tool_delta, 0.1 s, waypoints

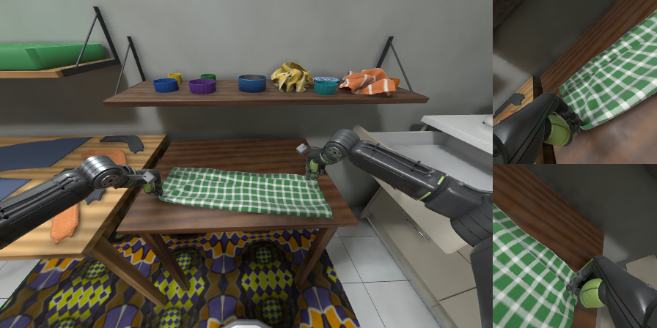R 249 438 473, 1 100 -9, 1 8 100, 0, tips 13 48 121, 23 48 125, 3 50 125, -12 51 122, -28 53 109. L -323 456 404, 0 100 0, -11 0 -99, 0, tips 12 -44 122, 21 -51 126, 4 -52 125, -12 -47 122, -27 -49 109. Base. Head 0 38. Camera 1244, 0 62 79, 100 0 0

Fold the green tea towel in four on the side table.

R500499500501500500500t500498500i501502501m500501501r500500500l500500500 L500500500500501501500t506473486i498518492m501509496r500498500l500499500 B500500500 E500496
